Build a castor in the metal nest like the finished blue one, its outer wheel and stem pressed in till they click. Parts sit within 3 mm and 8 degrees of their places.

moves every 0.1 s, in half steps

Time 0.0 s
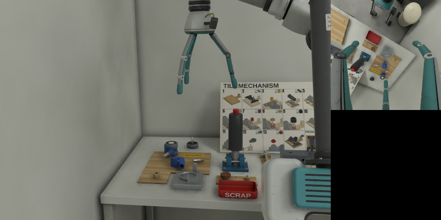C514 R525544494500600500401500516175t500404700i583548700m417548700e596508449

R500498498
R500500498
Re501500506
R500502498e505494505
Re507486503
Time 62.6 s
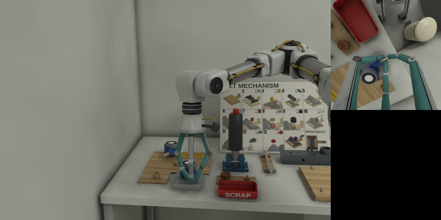C514 R518616495498600492407496464009t500490699i510505699m489506699e603530535

Rt500499500i499500500m500500501
Ri501500500m499500500
Rt500498500i501501500m499501500
Rt500498500i502501500m498501499
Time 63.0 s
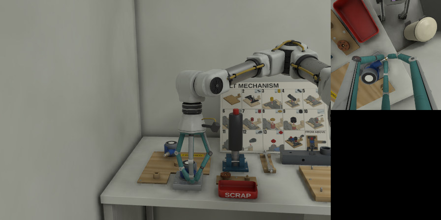C514 R518616495498600492407496464014t500487699i512506699m488507699e603530535

Rt500497500i502502500m498501500
Rt500493500i506504500m494503500
Rt500493500
Ri505503500
hold
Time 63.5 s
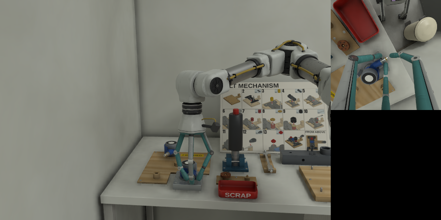C514 R518616495498600492407496464028t500480699i518510699m482510699e603530535

R499488496
R497468494t500499500e499482496
R493442497
R486416504
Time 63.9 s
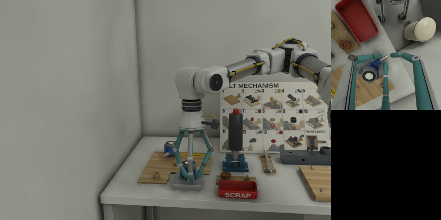C514 R518614495498600492407496464029t500479699i519511699m482510699e603528534

R478396513
R475386520
R475394520e488462488
R480410517e492468489
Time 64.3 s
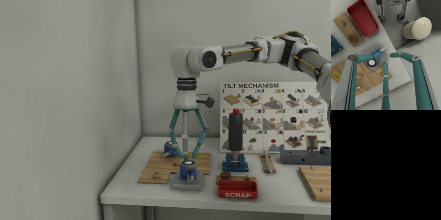C514 R514596498498600492407495464030t500479699i519511699m482510699e602522532

R488436512e491476491
R493462505e495486495
hold
hold
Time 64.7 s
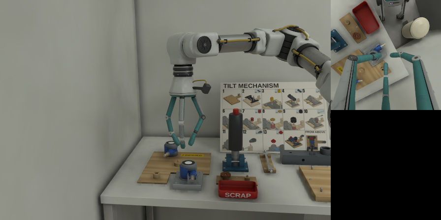C514 R512589499498600492407496464030t500479699i519511699m482510699e601518531

hold
hold
hold
hold
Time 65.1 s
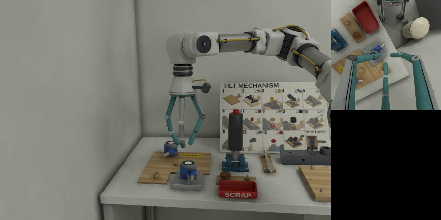C514 R512589499498600492407496464030t500479699i519511699m482510699e601518531

hold
hold
hold
hold
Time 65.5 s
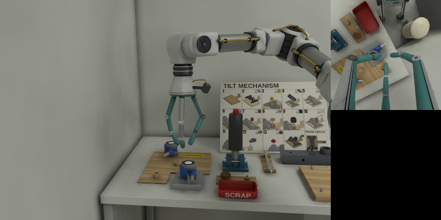C514 R512589499498600492407496464030t500479699i519511699m482510699e601518531

done
